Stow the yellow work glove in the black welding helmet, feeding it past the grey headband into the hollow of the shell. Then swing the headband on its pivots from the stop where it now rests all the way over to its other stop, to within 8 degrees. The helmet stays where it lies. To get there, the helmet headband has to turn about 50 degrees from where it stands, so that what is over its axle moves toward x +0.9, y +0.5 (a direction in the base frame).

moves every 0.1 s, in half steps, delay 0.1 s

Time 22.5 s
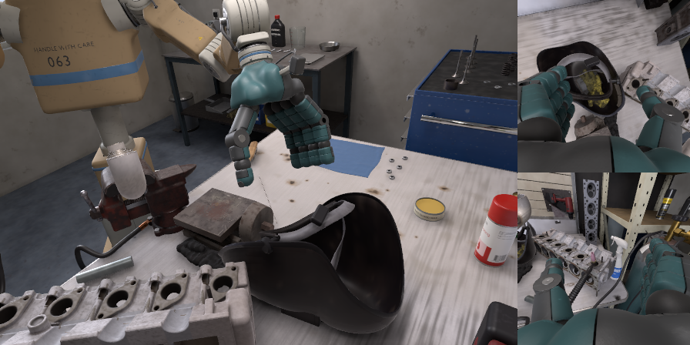C532 R309578378562514423423492436156t500404681i543593684m514593684r486593684l457593684e240592503 L500574386517587454421484441140t500585681i543419684m514419684r486419684l457419684e469551490

L476464529
L486480517t500505500
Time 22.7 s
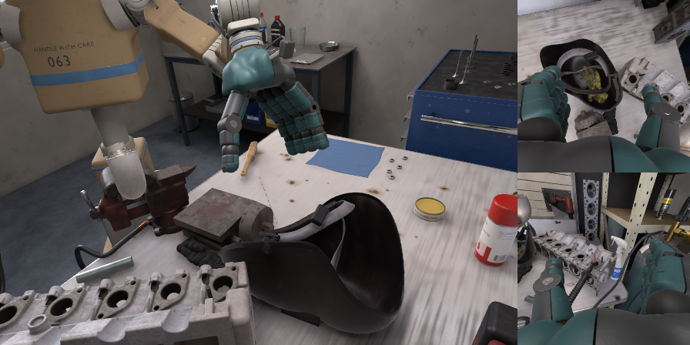C532 R309578378562514423423492436156t500404681i543593684m514593684r486593684l457593684e240592503 L497570389516587454421484441156t500593681i543409684m514409684r486409684l457409684e470551491

Lt500503500
Li500499500m500499500r500499500l500499500
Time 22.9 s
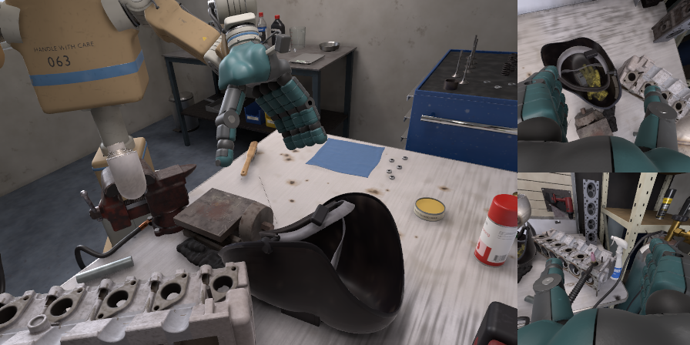C532 R309579378562514423423492436156t500404681i543593684m514593684r486593684l457593684e240592503 L497570390516587454421483441156t500595681i543407684m514407684r486407684l457407684e470551492

hold
L497494503
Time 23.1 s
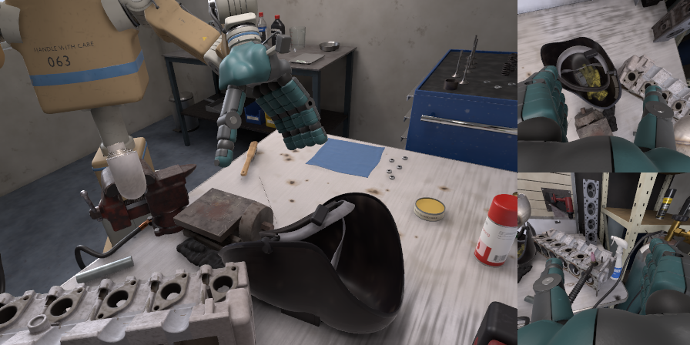C532 R310579377562514423423492436156t500404681i543593684m514593684r486593684l457593684e240592503 L497570390516588454421483441156t500596681i543407684m514407684r486407684l457407684e470551491

hold
L497494503
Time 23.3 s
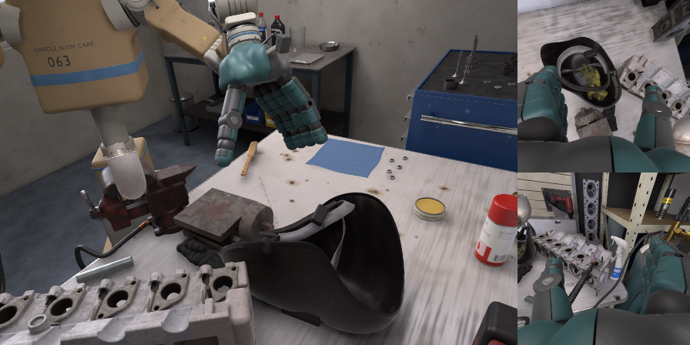C532 R310578378562514423423492436156t500404681i543593684m514593684r486593684l457593684e240592503 L497570390516588454421483441156t500596681i543406684m514406684r486406684l457406684e470551491

L497494503
hold
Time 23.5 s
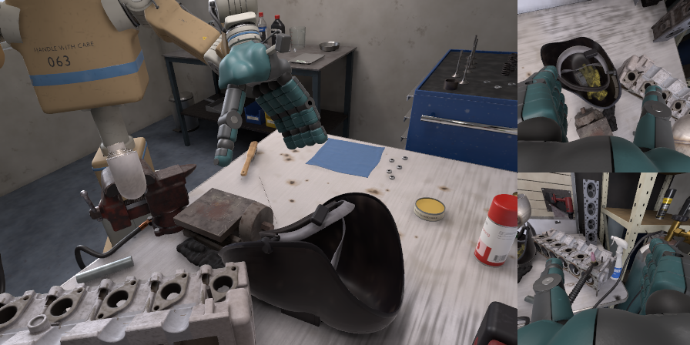C532 R310578378562514423423492436156t500404681i543593684m514593684r486593684l457593684e240592503 L497570390516588454421483441156t500596681i543406684m514406684r486406684l457406684e470551491

hold
hold
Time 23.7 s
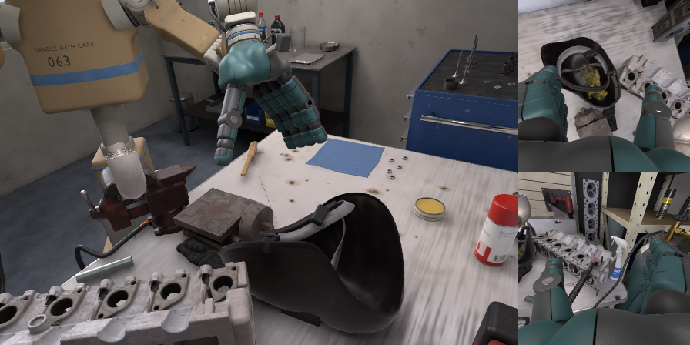C532 R310578378562514423423492436156t500404681i543593684m514593684r486593684l457593684e240592503 L497570390516588454421483441156t500596681i543406684m514406684r486406684l457406684e470551491

hold
hold
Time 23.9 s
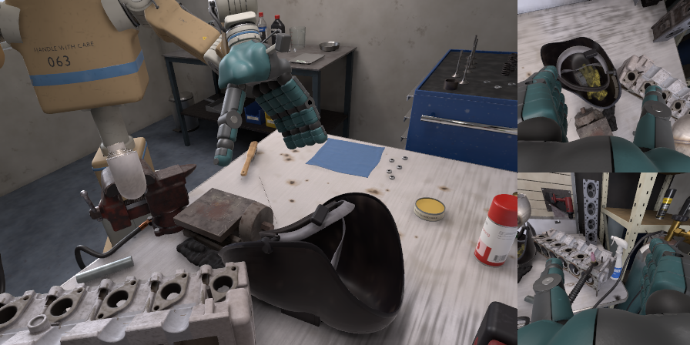C532 R310578378562514423423492436156t500404681i543593684m514593684r486593684l457593684e240592503 L497569390516588454421483441156t500596681i543406684m514406684r486406684l457406684e470551491

hold
hold
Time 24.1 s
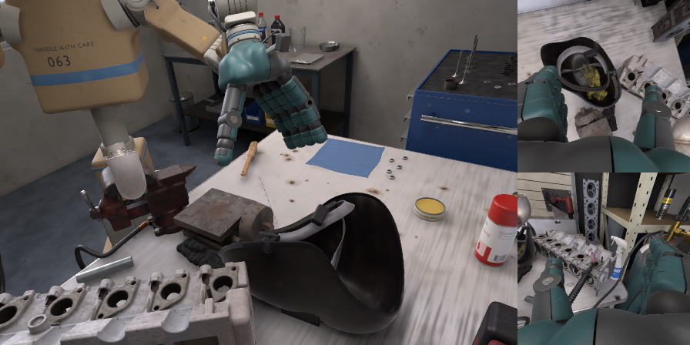C532 R310578378562514423423492436156t500404681i543593684m514593684r486593684l457593684e240592503 L497569390516588454421483441156t500596681i543406684m514406684r486406684l457406684e470551491

hold
hold
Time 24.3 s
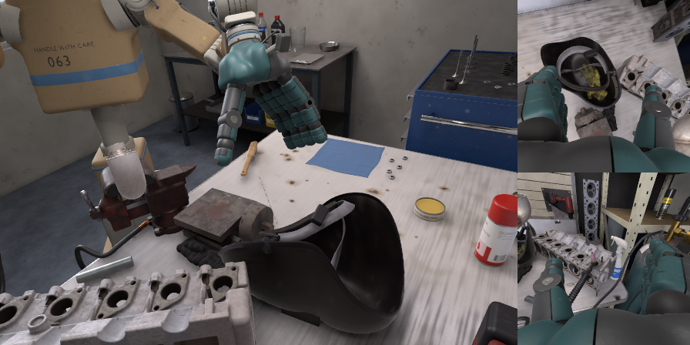C532 R310578378562514423423492436156t500404681i543593684m514593684r486593684l457593684e240592503 L497569390516588454421483441156t500596681i543406684m514406684r486406684l457406684e470551491

done
